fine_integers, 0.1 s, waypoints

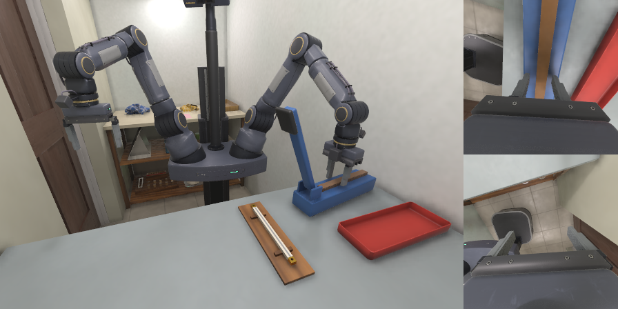R 330 -394 216, 0 0 -100, 0 -100 0, 110. L 444 367 81, 0 0 -100, 95 31 0, 46. Base. Camera 990 -87 445, -90 15 -41, 17 99 -1
32969,-39428,21572,-31406,1,27,11000,44363,36651,8069,18473,25386,47,4599,0,0,0

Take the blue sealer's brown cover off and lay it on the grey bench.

32961,-39434,21570,-31406,1,15,11000,44321,36696,7200,18459,25371,55,4599,15,-29,3
